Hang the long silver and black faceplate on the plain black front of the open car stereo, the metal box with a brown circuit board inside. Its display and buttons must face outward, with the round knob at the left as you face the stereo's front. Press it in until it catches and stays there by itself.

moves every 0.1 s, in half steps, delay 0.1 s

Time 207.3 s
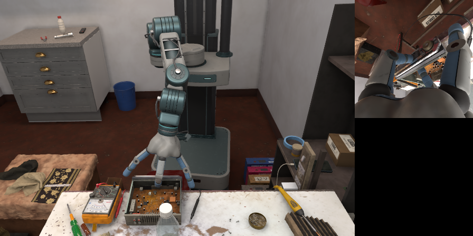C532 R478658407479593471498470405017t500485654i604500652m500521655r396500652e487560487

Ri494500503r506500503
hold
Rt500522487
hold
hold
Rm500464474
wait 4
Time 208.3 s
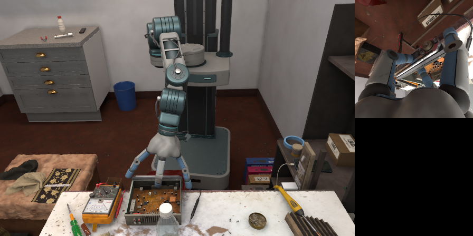C532 R478658406479593471498470405018t500484655i597500656m500521656r403500656e487560487

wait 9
Rt500520489m500467477
Rt500509495m500484491
Rt500499500m500501500
Rt500498500m500503500
Rt500497500m500504500
Rt500490500i510500495m500508500r490500495
Rt500487501i515500491m500510501r485500492
Ri515500491m500507501r483500489
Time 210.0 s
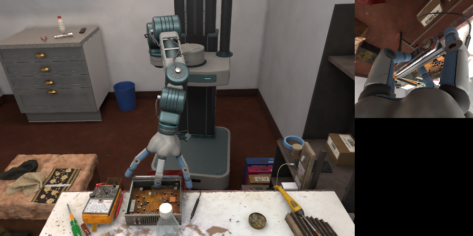C532 R478657406479593470498469405042t500471656i607500651m500531657r393500651e487560487

Rt500495501i514500490m500502501r486500490
Rt500499501i512500491r487500490
Ri510500492r492500494
Rr494500495
Ri505500496r497500497
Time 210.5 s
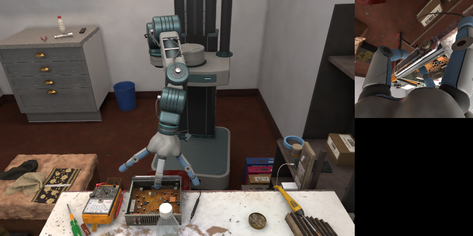C532 R478657406479593470498469405045t500468657i621500640m500532657r378500640e487560487

R500492500i503500498e498500507
R501482502e498498510
R504468505497500500500e498484514
R506458508494500499500
R505452519493500501500
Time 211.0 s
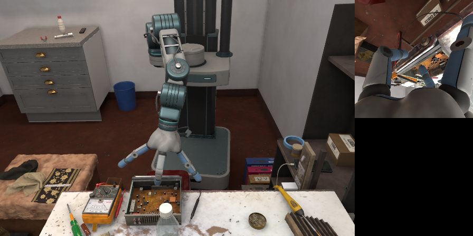C532 R479651407479592468498467406045t500468657i624500638m500532657r376500638e487557491

R504452537490500500500
R506454559490500500500
R506454575487500500500
R506458577487500500500
R505462570490500500500
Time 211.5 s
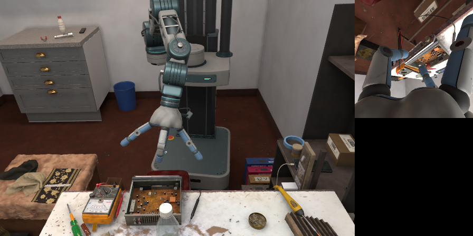C532 R481639422479588458499457410045t500468657i624500638m500532657r376500638e485543508

R506472552493500501500
R502484532
R500492516497500500500
R501496507
R502498503
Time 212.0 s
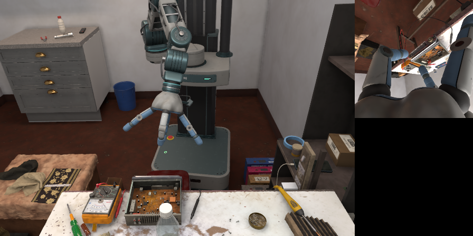C532 R481635430479586454499453412045t500468657i624500638m500532657r376500638e485537517

hold
hold
hold
hold
hold
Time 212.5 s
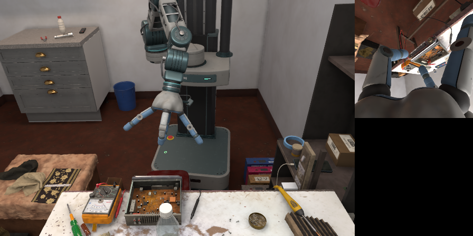C532 R481635430479586454499453412045t500468657i624500638m500532657r376500638e485537517

hold
hold
hold
hold
hold
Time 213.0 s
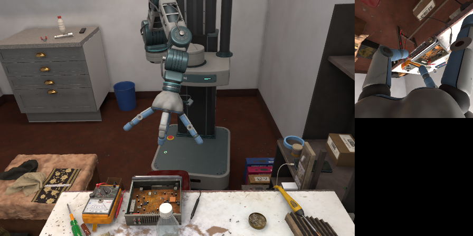C532 R481635430479586454499453412045t500468657i624500638m500532657r376500638e485537517

done
